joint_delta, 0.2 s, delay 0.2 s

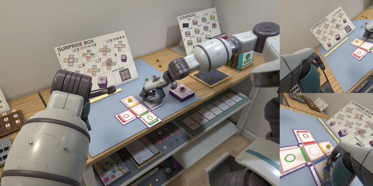R joints 140 40 -109 117 63 -50 54, 719 -8 832, 2 0 -100, 82 57 2, 6, tips 24 40 133, 27 77 135, 9 55 81. L joints 152 87 -92 126 87 -76 30, 602 401 1029, 0 0 -100, -99 17 0, 35, tips 23 -20 140, 23 -96 142, 9 -54 93. Torso joints 273. Base. Camera 67 549 1548, 64 -47 -61, -59 -81 0

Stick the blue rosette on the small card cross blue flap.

R499500499500499500500516t500490501i498510500m500500508 Lt500500500i500500500m500500500 B500500500
